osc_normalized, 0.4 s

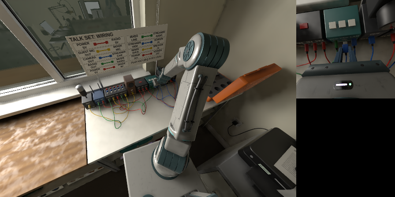R 585 -149 69, 50 3 -86, 7 -100 0, 18. Base. Camera -2 125 639, 62 -21 -75, -32 -95 0

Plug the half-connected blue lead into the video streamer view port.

[0.031, -0.004, -0.086, 0.002, 0.006, 0.029, 1.00, 0.000, 0.000, 0.000]
